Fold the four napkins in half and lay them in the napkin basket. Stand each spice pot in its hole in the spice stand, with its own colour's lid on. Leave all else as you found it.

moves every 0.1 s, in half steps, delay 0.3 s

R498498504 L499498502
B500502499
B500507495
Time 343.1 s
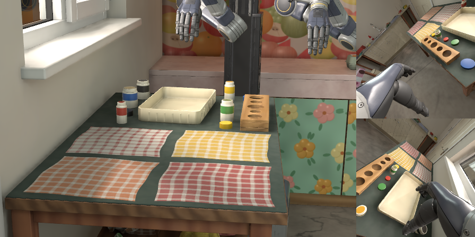C516 R518574767500600500478500403096t515488623i521606624m504606625r487607622l472604602e558574836 L623585769500600500523500597096t515512623i521394624m504394625r487393622l472396602e677582832

B501515490
B502522485
B502529480
R503500499 B502535476
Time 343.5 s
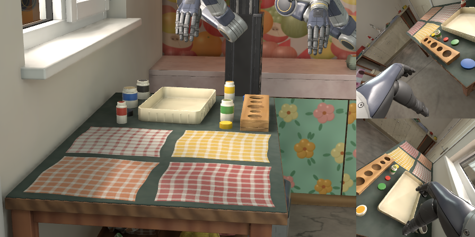C516 R518574767500600500477500403096t515488623i521606624m504606625r487607622l472604602e559574836 L623585768500600500524500597096t515512623i521394624m504394625r487393622l472396602e678582831

B503541472
B504546469
B504551465
B504555462
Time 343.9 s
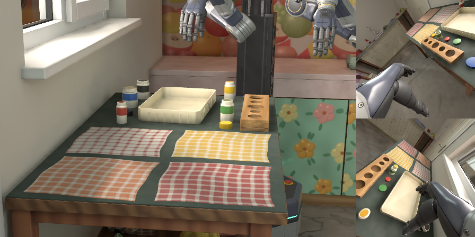C516 R523574767500600500470500404096t515488623i521606624m504606625r487607622l472604602e566574833 L627585761500600500530500595096t515512623i521394624m504394625r487393622l472396602e685582822

B505558460
B505561459
B506563457
B506564456
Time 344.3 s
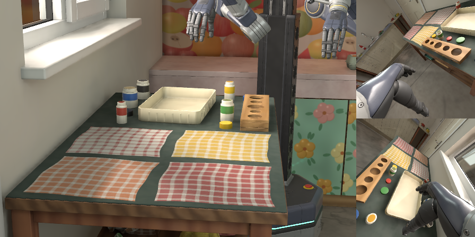C516 R530574766500600500460500408096t515488623i521606624m504606625r487607622l472604602e580574827 L633585748500600500540500591096t515512623i521394624m504394625r487393622l472396602e697582803

B506564456
B505564457
B505562458
B505560459
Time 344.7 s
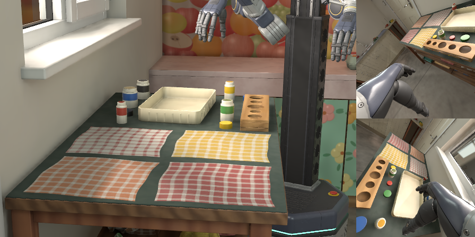C516 R539574763500600500448500415096t515488623i521606624m504606625r487607622l472604602e596574817 L638585732500600500552500585096t515512623i521394624m504394625r487393622l472396602e708582778

B505557461
B504553463
B504548467
B504543470
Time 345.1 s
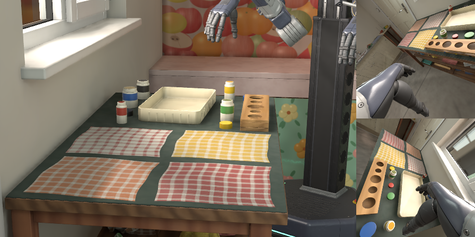C516 R547574760500600500437500422096t515488623i521606624m504606625r487607622l472604602e611574806 L642585716500600500563500578096t515512623i521394624m504394625r487393622l472396602e717582752

B503538474
B502532478
B501525483
B501519487
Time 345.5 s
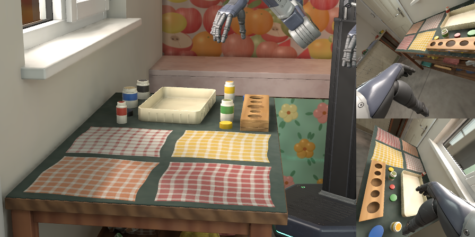C516 R552574757500600500430500429096t515488623i521606624m504606625r487607622l472604602e621574796 L642585703500600500570500571096t515512623i521394624m504394625r487393622l472396602e721582731

B501512492
hold
hold
hold
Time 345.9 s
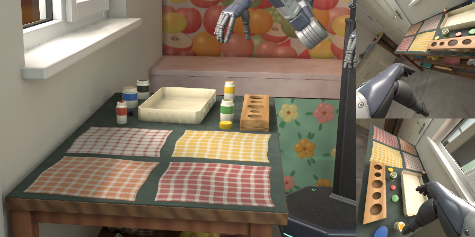C516 R555574755500600500426500432096t515488623i521606624m504606625r487607622l472604602e626574790 L642585697500600500574500568096t515512623i521394624m504394625r487393622l472396602e722582719

hold
hold
L502500501
hold
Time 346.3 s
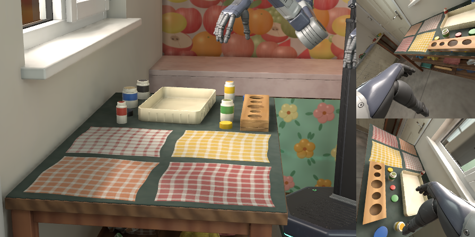C516 R554574755500600500426500432096t515488623i521606624m504606625r487607622l472604602e626574789 L642585697500600500574500567096t515512623i521394624m504394625r487393622l472396602e722582718

hold
hold
B501501499
B502504497
B504510494
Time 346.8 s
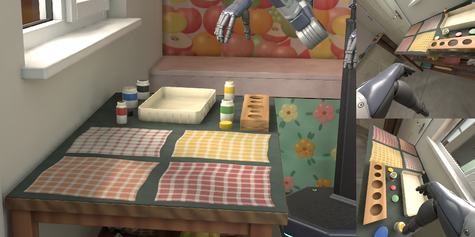C516 R555574755500600500426500432096t515488623i521606624m504606625r487607622l472604602e627574789 L642586697500600500574500567096t515512623i521394624m504394625r487393622l472396602e723582718

B507515491
B510520487
B512524484
B513529481
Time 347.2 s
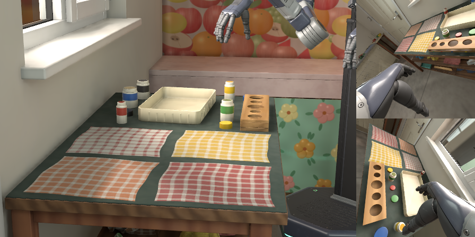C516 R555574754500600500426500433096t515488623i521606624m504606625r487607622l472604602e627574787 L641585696500600500575500567096t515512623i521394624m504394625r487393622l472396602e722582716

B516533478
B518537476
B520541473
B522545470
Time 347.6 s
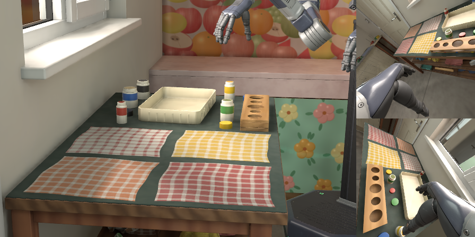C516 R554575749500600500423500437096t515488623i521606624m504606625r487607622l472604602e628574779 L638586686500600500578500563096t515512623i521394624m504394625r487393622l472396602e720583703

B524549468
B525552466
B527554464
B528557463
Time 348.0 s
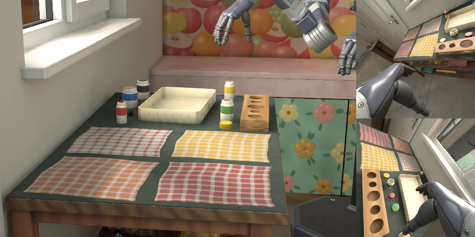C516 R553574740500600500418500443096t515488623i521606624m504606625r487607622l472604602e629574764 L631585671500600500583500556096t515512623i521394624m504394625r487393622l472396602e714583680

B529559461
B531561460
B532562459
B532563458
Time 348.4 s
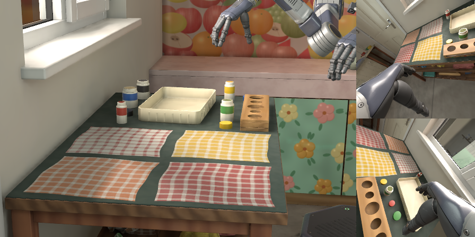C516 R550574728500600500412500453096t515488623i521606624m504606625r487607622l472604602e628574744 L620585651500600500588500547096t515512623i521394624m504394625r487393622l472396602e703582652

B532564457
B533565457
B533565457
B532564458
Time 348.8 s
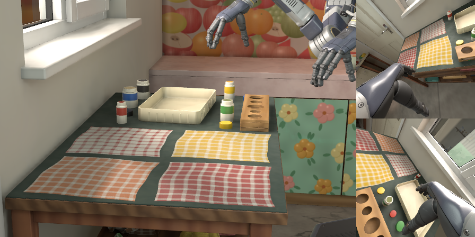C516 R545574716500600500407500464096t515488623i521606624m504606625r487607622l472604602e624574721 L604586630500600500594500535096t515512623i521394624m504394625r487393622l472396602e687582620

B531563458
B531562459
B531561460
B530559461
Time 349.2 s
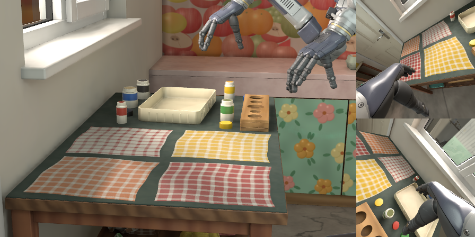C516 R538574703500600500403500477096t515488623i521606624m504606625r487607622l472604602e617574698 L586586610500600500597500523096t515512623i521394624m504394625r487393622l472396602e666582589

B528557462
B527555464
B526552466
B524548468
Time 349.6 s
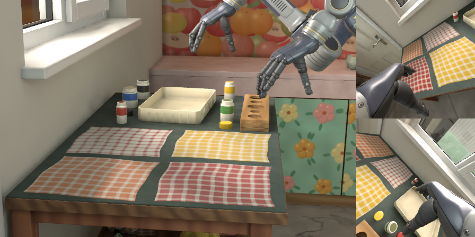C516 R530574692500600500401500490096t515488623i521606624m504606625r487607622l472604602e608574677 L565586594500600500599500510096t515512623i521394624m504394625r487393622l472396602e643582563

B522545470
B520542473
R504498502 B518538476
B516533478
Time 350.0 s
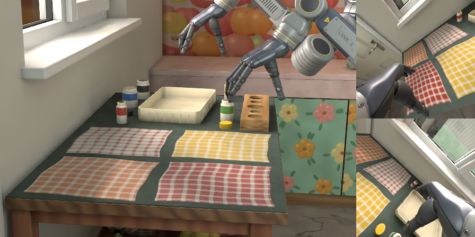C516 R522574684500600500400500500096t515488623i521606624m504606625r487607622l472604602e598574660 L547586582500600500600500499096t515512623i521394624m504394625r487393622l472396602e621582543

B514528481
B511524484
B509520487
B507515490
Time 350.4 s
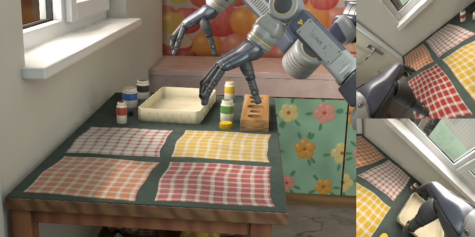C516 R516574678500600500400500508096t515488623i521606624m504606625r487607622l472604602e590574649 L533586575500600500600500492096t515512623i521394624m504394625r487393622l472396602e603582531

B505510494
B502505497
hold
hold
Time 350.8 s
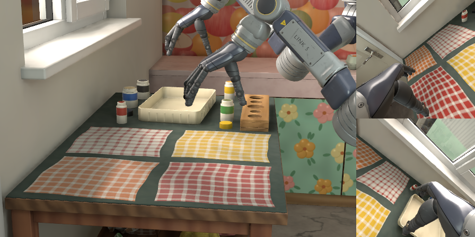C516 R512574675500600500401500512096t515488623i521606624m504606625r487607622l472604602e585574643 L525586572500600500599500487096t515512623i521394624m504394625r487393622l472396602e593582524

hold
hold
R503500499t500501500i500499500m500499500r500499500 L501500503t500499500i500501500m500501500r500501500
R518504496t500509501i500491501m500491500r500491500l500493504 L505500521500502500500t500491501i500509501m500509500r500509500l500507504
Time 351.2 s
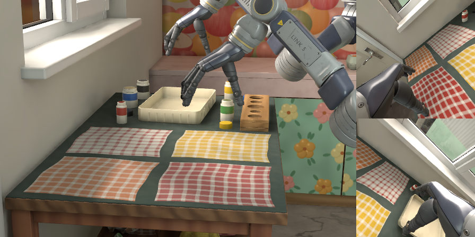C516 R512574675500600500401500513096t515488623i521606624m504606625r487607622l472604602e584574642 L524585572500600500599500487096t515512623i521394624m504394625r487393622l472396602e592582524

R533512493t500511501i500487501m500488500r500488500l500491505 L509500543t500489501i500513501m500512500r500512500l500509505
R548520487497498501500t500515501i500486501m500488500r500488500l501491504 L512502563502504501500t500485501i500514501m500512500r500512500l500509504
R557526482t500513500i500488500m500488500r500488500l501490504 L513506574503506499500t500487500i500512500m500512500r500512500l501510504
R557530482497498501500t500513500i500488500m500488500r500488500l500492503 L514512577503506499500t500487500i500512500m500512500r500512500l501508503e467500524
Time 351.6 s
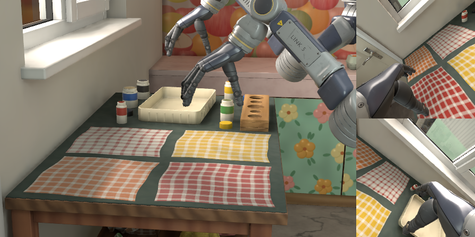C516 R513575674500600500401500513096t515490624i521603625m504604625r487604622l472603603e585575642 L524586573500600500599500486096t515510624i521397625m504396625r488395622l472397603e592582524

R554532483496498500500t500513500i500489500m500488500r500488500l500490502 L511516574503506499500t500487500i500511500m500512500r500512500l500510502e470502523
R549534483t500506500i500495500m500488500r500489500l500489501 L512518567503506499500t500494500i500505500m500512500r500511500l500511501e474506525
R547536484498498499500t500504500i500495500m500495500r500495500l500494500 L512522563503506499500t500496500i500505500m500505500r500505500l500509500e478512525
R541538486498498499500t500503500i500496500m500495500r500496500l500497499 L511526557502506501500t500497500i500504500m500504500r500504500l500502499e483514523
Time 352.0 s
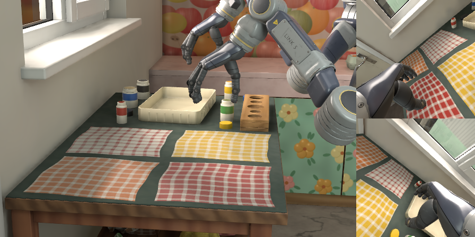C516 R524580671499600498401499511064t515507624i521586626m504588625r488588622l472591609e593583638 L527587588501600502599500483064t515493624i521414625m504412625r488412622l472409609e585583529

R536540487496498498500m500498500l500498500 L510528550504506502500m500502500r500502500l500501500
R529542488496498500500t500503500l500498500 L507528542504506500500t500497500
R523544490t501511498i500494499m500496499e540532501 L507530538503506499500t500489498i500506499m500504499
R517544493497498501500t500501500i500500499m500500499 L505532530503506499500t500499500i500500499m499500500l500501500
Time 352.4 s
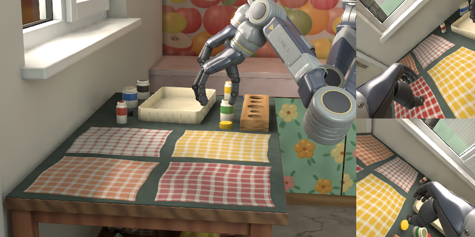C516 R534589667499600496401500510048t515515624i521578626m504578625r488579622l472581609e602592635 L529593602501600503598500478048t515485624i521422626m504422625r488421622l473420609e580585534

R513544493i500501500m500501500 L506534523i500499500m500499500
R505548494 L505536516502502501500
R501550494498500499500 L505542512
R501554494 L503550508500502500500
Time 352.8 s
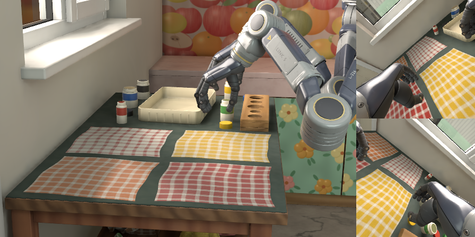C516 R539599664499600494400500509036t516522624i521573625m504574625r488577622l472579609e612600636 L530600610502600506596500474037t515478624i521427625m504425625r488423622l472421610e579589538

R502556496 L503554508e527526500
R502552496 L503554506e527524500
R502544496 L504548505e524524501
R501532498 L501534503
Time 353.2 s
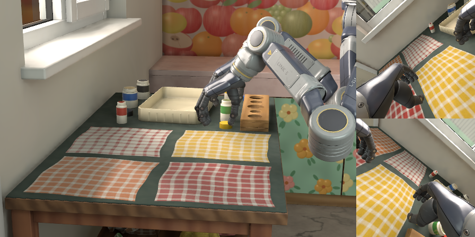C516 R539610662500600493400500508043t515518624i521576625m504577625r488577622l472579609e619607640 L530609613502600507596500472043t515482624i521424625m504423625r488423622l472421610e584596539

R500522500 L501522503
R502510501
hold
L502498501
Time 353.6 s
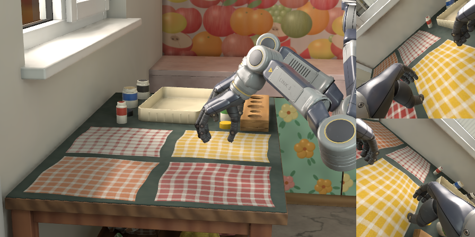C516 R539620661500600493400500508043t515518624i521576625m504577625r488577622l472579609e625613644 L531620614502600507596500472044t515482624i521424625m504423625r488423622l472421610e589601539

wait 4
R504498502 L504498502
hold
hold
hold
R502502501 L502500501
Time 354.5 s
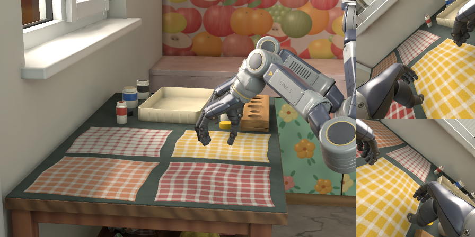C516 R540621661500600493400500509043t515518624i521576625m504577625r488577622l472579609e626613644 L531621614502600507596500472044t515482624i521424625m504423625r488423622l472421610e589601539

R502506501 L502506501
R501510503 L502510501
R501510503 L504510502
R502510501500498500500e506500501 L504508502
R502510501e508502502 L502508501
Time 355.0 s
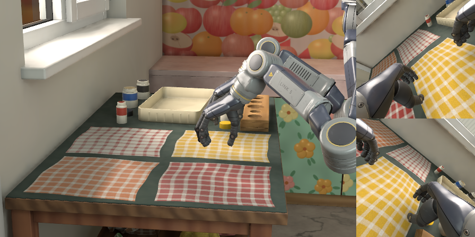C516 R539622661500600493400500509043t515518624i521576625m504577625r488577622l472579609e626614645 L531622614502600507596500472044t515482624i521424625m504423625r488423622l472421610e590602539

R502510501e507504504 L502510501
R501510503e506506505 L504510502500498500500
R502510501e506506505 L504510502
R502510501e506506505 L501510503
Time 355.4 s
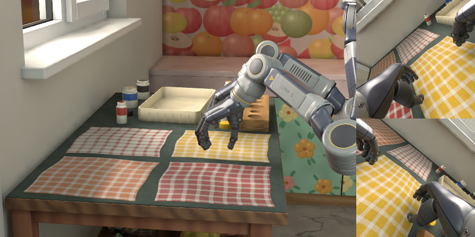C516 R539625661500600493400500508043t515518624i521576625m504577625r488577622l472579609e628614646 L531625614502600507596500472044t515482624i521424625m504423625r488423622l472421610e592603540

R502510501e504506505 L501508503
Re504504502 L502504501
R504502502
hold
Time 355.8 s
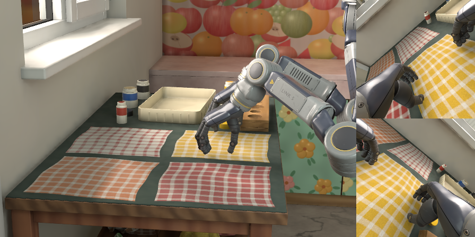C516 R539627661500600493400500508043t515518624i521576625m504577625r488577622l472579609e629615647 L531627614502600507596500473044t515482624i521424625m504423625r488423622l472421610e593604540

hold
hold
R501502503 L504500502
R502504501 L504502502
R502506501 L502502501
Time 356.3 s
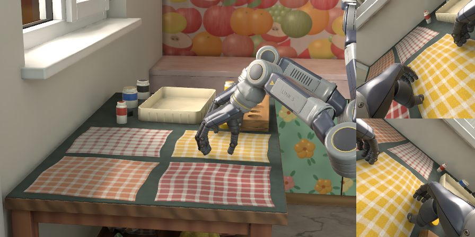C516 R540628661500600493400500508043t515518624i521576625m504577625r488577622l472579609e630616647 L531628614502600507596500473044t515482624i521424625m504423625r488423622l472421610e593604540

R502506501 L502502501
R502506501
R502506501 L501502503
R502508501
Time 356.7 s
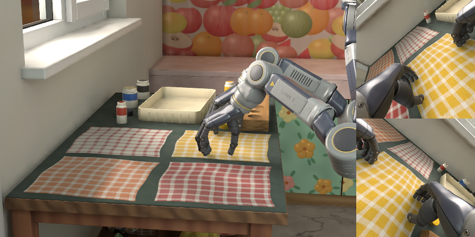C516 R539629661500600493400500508043t515518624i521576625m504577625r488577622l472579609e630616648 L531628614502600507596500473044t515482624i521424625m504423625r488423622l472421610e594605540

R502508501500498500500m500500501
R502506501 L502502501
hold
hold
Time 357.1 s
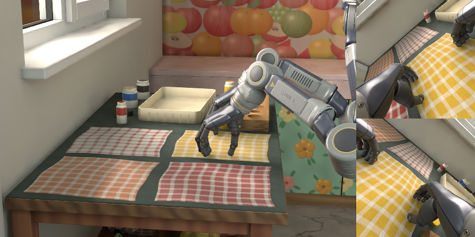C516 R539629661499600493400500508043t515518624i521576625m504576625r488577622l472579609e631617649 L531629614502600507596500473044t515482624i521424625m504423625r488423622l472421610e594605540

hold
hold
Rm500501501 L501502503
Rt499499500
L502502501m500500501
R502508501 L502504501
L502504501500500500500
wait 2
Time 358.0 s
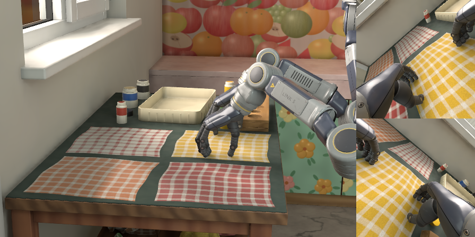C516 R539629661499600494400499507044t515517624i521576625m504576625r488577622l472579609e631617649 L531629614502600507596500473043t515482624i521424625m504424625r488423622l472421610e594605540

Rm500502501
Rm500502502
Lm499499501
hold
Rt499500500
Rt500505500i500495500m500495500r500495500l500496500 Lt500495500i500505500m500505500r500505500l500504500
hold
Ri500495500r500495500l500496500 Li500505500r500505500
Rt500506500i500495500m500499500r500495500l500496500 Lt500496500i500505500m501500500r500505500l500504500
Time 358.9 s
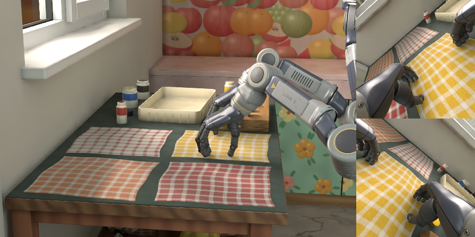C516 R539629661498600494400499507044t515517624i521576625m504575625r488577622l472579609e631617649 L531629614501600507596501473043t515482624i521424625m504424625r488423622l472421610e595605540

R504508500t500501500i500495500r500495500l500496500 L504506500t500496500i500505500r500505500l500504500
Ri500495500r500495500l500496500 Lt500496500i500505500r500505500l500504500
R502506501i500495500m500499500r500495500l500495500 Lt500495500i500505500r500505500l500504500
Ri500495500m500499500r500495500l500495500 Lt499495500i500505500m499500500r500505500l500505500
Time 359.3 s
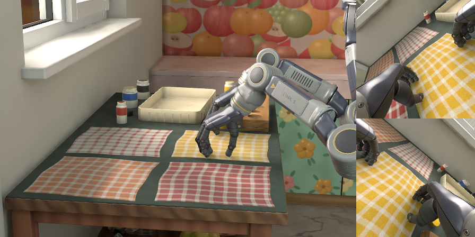C516 R539629661498600494400499507040t515518625i521570625m504575625r488571622l472574609e631617649 L531629614501600507596501473035t515478624i521430625m504425625r488429622l472425610e594605540

R502508501i500495500r500495500l500495500 L502504501t499494500i500505500r500505500l500505500
Ri500494500r500495500l500494500 Lt499493499i500505500r500505500l500506500
Ri500494500r500495500l500494500 Lt500492499i500506500r500505500l500506500
Ri500494500r500495500l500494500 L500506500t500497499i500506500m501500500r500505500l500506500
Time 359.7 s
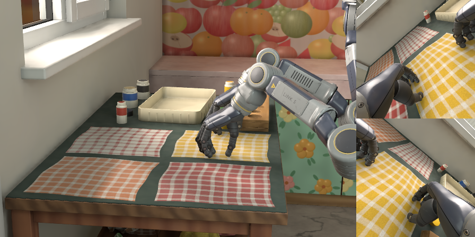C516 R539629661499600494400499507037t515518625i521564626m504576625r488565622l472569609e631617649 L531629614501600507596501473031t516476625i521436626m504424625r488435622l472431610e594605540

Ri500494500m501500500r500494500l500494500 Li500506500r500505500l500506500
Ri500494500r500494500l500494500 Li500506500r500505500l500506500
Ri500494500r500494500l501494500 Li500506500m500499501r500505500l500506500
Ri500493499r500494500l501494500 Li500507499r500505500l501506500
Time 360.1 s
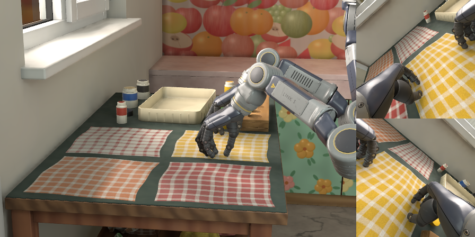C516 R539629661499600493400499507033t515518625i521557626m504576625r488559622l472562610e631617649 L531629614501600507596501473023t515471625i521442626m504424625r488441622l472438610e594605540

Rt500510499m500499500r500505500l500501500 Lt500499500i500504499r500501500l500503500
Rt502528493i499487494m500493499r500506500l500505500 Lt501483495i499509496m500504499r500495500l501495499
Rt504544483i498481489m500488497 Lt503467486i498516492m500509498
Rt505544479i497479488m500485496r500501500l500502500 Lt506457477i498521488m500514497r500496500l500495500
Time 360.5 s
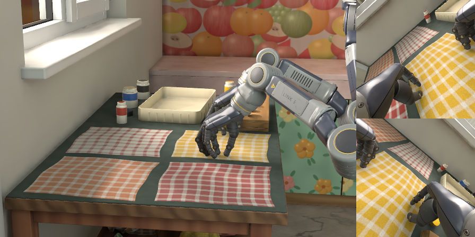C516 R539629661499600493400499507030t515518625i521551626m504576625r488552622l472554610e631617649 L531629614501600507596501473020t515472624i521449626m504424625r488447622l472445610e595605540

Rt505533483m500486497r500498500l500499500 L504504502t506462479i498520488m500513497r500500499l500499500
Rt502491505i500503502m500503503r500497500l500496500 Lt502509504i500499500m500498502r500503500l500502500
R502498501500500500500t504486509i501505503m500502504r500499500l500494500 L502498501500500500500t504515509i501495502m500499503r500505500l500505500
Rt504488508m500501503l500494500 Lt504513508
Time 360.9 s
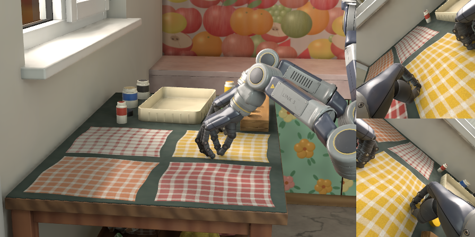C516 R539630661499600494400499507000t513541619i521545623m504568623r488557622l472559610e631617649 L531630614501600507596501473001t513457620i521453624m504430623r488443622l473441609e595606540

Rt505495504l500494499 Lt505506505m500501502r500506500l500505500
Rt504501502m500496501 L502500501t505504503m500503501r500505500l500505500
Lt505503503m500503501r500505500l500505500
R504500502t504503501m500496500 L502498501t504502503i500495502m500504501
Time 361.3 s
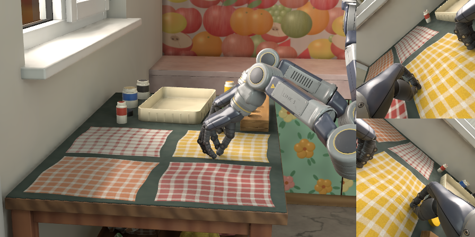C516 R539629661499600494400499507000t511541622i521545624m504565625r487556622l472553610e631617649 L531630614501600507596501473000t510454621i521457623m504435624r488447622l472445609e595606540

R504496502t504504501m500499500 L502496501m500505500
R504492502t504504500 L504490502t504502502m500506499r500501500
R502484501t504505500i499499500m500499500r500499500 L504482502m500506500
R502480501t506519491i498489495m500494497r500497499 L502480501m500506500
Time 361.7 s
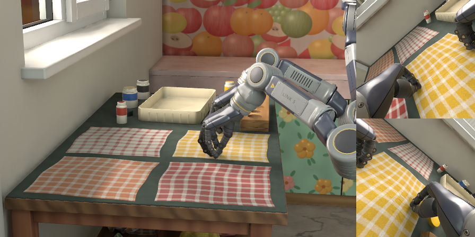C516 R539629661498600494400499507000t511542624i521546624m504563626r487556622l472549609e631617649 L531629614501600507596501473000t511451622i521454624m504437626r487452622l472450609e594605540

R502480501t508533481i497480490m500489496r501495498 L502480501m500506500
R502480501t511540471i497477487m501486494r501494497l500502500 L502480501m500508499
R502484501t509530480i499483490m501489496r501496498l501504500 L502484501t505501500i500500499m500505498r500496500l500496500
R502488501t507520489i499490494m500491497r500499500 L502488501t505502501i500499500
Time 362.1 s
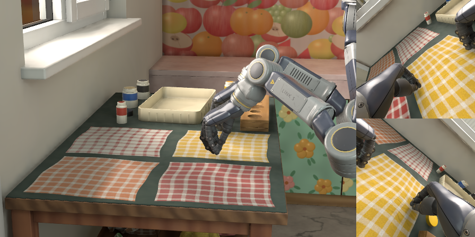C516 R539626661499600494400499507000t511547624i521548625m504560625r487555622l472549609e629616647 L531626614501600507596500473000t510450623i521452625m504441627r487453622l472451609e593604540

R502490501t505511495i501496497m500493498r500502501 L501490503t504503500
Rt504503500i502501499m500496499r499503502 L501494503t504501500i501498501
Rt503495503i502505501m500499500r499503501 Lt504502500
Rt501493503i501506502 Li501498501
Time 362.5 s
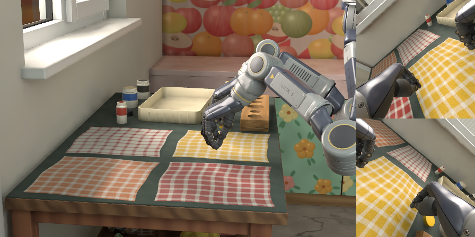C516 R539623661499600494400499507000t511554620i520543622m504560625r488550619l473553609e627614646 L531623614501600507596501473000t510451623i521453624m504443627r487450622l472448609e591603540

Rm500499500 Lt503502500
hold
Rt501491503i501507503m500502501r500504501l499503501 Lt503506501i502493502m500500499r500496501l499497501
Rt500474505i503521505m500514501r500514503l497516503 Lt502523504i503478505m500485501r499486502l496484503
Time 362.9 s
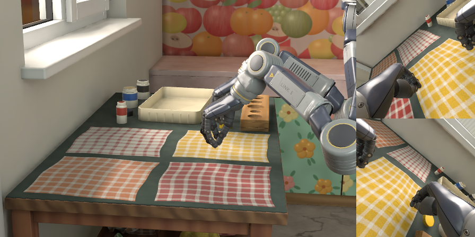C516 R539622661499600494400499507000t511551622i522546622m503560626r487554621l473553609e627614645 L531622614501600507596501473000t511452622i522453624m504443626r487449622l472447609e590603540

R504502502t499456504i503540504m500526501r500534502l498535501 L502502501499500502500t501543503i502458504m500473501r499466501l498467501
R504504502502500501500t502455501i502537501m500530500r500537500l500535498 L502504501t501544501i501460501m500470500r500465500l501468499
R502504501t502469498i500528498m501521499l502525496 L504504502497500501500t501530499i499476498l502478496
R502504501i497514497m501512498l502512496 L504502502i498487497m500486498r501487498l502488496
R502504501 L502502501t501504499r501493498l502492497
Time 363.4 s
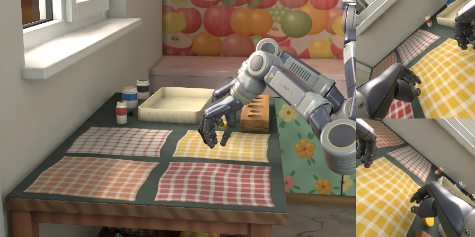C516 R539623661499600494400499507025t511529627i525566627m503573627r487568624l470569612e627614646 L531623614501600507596501473024t513471625i524433629m504431627r487435624l468431612e591603540

R502502501502502501500t501499499i497503499m500502499 L502504501t501501500
R502502501 L502504501497500501500l500495498
R504504502 L504504502i499500500r500499500
R504504502501500498500t501500500i499499501m500499500 L504504502t501500500
